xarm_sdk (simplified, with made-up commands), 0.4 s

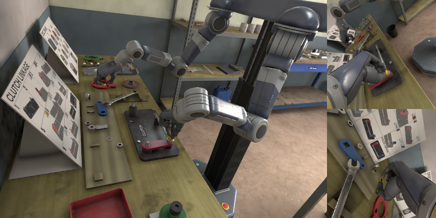R 629 -242 76, 15 -37 -92, 97 23 7, 6, tips 18 31 106, 18 61 108, 6 44 67, -10 42 60, -21 41 54. L 434 183 71, 1 -2 -100, 2 100 -2, 2, tips 15 -38 124, 24 -56 126, 6 -54 122, -10 -42 60, -22 -40 54. Base. Camera 743 694 527, -38 -77 -51, -92 36 15
right.set_servo_cartesian([628.9, -241.6, 75.8, 175.9, 23.0, 102.0])
right.set_gripper_position(55)
right.move_thumb(18.1, 31.4, 106.5)
right.move_index(17.9, 61.1, 108.1)
right.move_middle(6.5, 44.1, 67.2)
right.move_ring(-9.9, 41.6, 59.8)
right.move_little(-21.3, 40.6, 54.0)
left.set_servo_cartesian([434.4, 182.7, 71.1, -178.7, 0.4, 178.9])
left.set_gripper_position(14)
left.move_thumb(15.1, -38.3, 123.9)
left.move_index(23.8, -55.8, 125.9)
left.move_middle(5.8, -54.0, 122.1)
left.move_ring(-10.4, -41.8, 59.5)
left.move_little(-21.8, -40.2, 54.2)
base.move(0.0, 0.0, 0.0)

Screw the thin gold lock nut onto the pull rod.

right.set_servo_cartesian([603.4, -212.4, 127.7, 172.3, 5.9, 100.2])
right.set_gripper_position(32)
right.move_thumb(17.9, 32.4, 105.5)
right.move_index(18.9, 57.1, 106.1)
right.move_middle(6.5, 44.0, 66.7)
right.move_ring(-10.0, 41.7, 60.1)
right.move_little(-20.8, 40.5, 54.0)
left.set_servo_cartesian([434.8, 183.5, 62.5, -178.8, 0.0, 179.0])
left.set_gripper_position(2)
left.move_thumb(15.2, -44.5, 122.0)
left.move_index(22.7, -50.9, 124.3)
left.move_middle(6.0, -55.8, 124.4)
left.move_ring(-10.6, -42.0, 59.3)
left.move_little(-21.3, -40.1, 55.0)
base.move(-0.1, 0.1, 0.0)
